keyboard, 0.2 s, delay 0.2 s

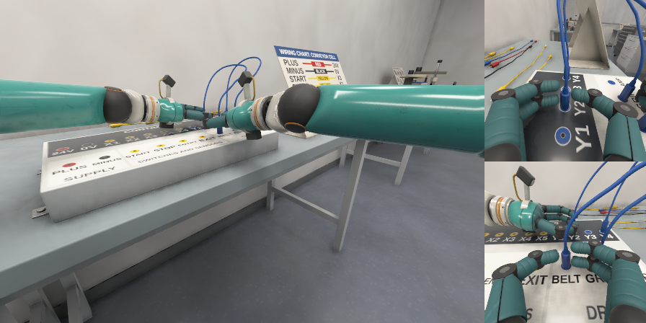R -58 104 495, -63 24 74, 76 -2 65, 15, tips 0 -17 129, 12 15 130, -12 15 130. L -102 108 594, 71 21 67, 68 -1 -73, 15, tips 0 17 130, 12 -15 131, -12 -16 130. Base. Head 0 23. Camera 983, 0 39 92, 100 0 0

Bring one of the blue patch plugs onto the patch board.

R> d6 r1 s6 z3 middle 0 -1 0 L> a7 r1 s6 z2 thumb 0 -1 0
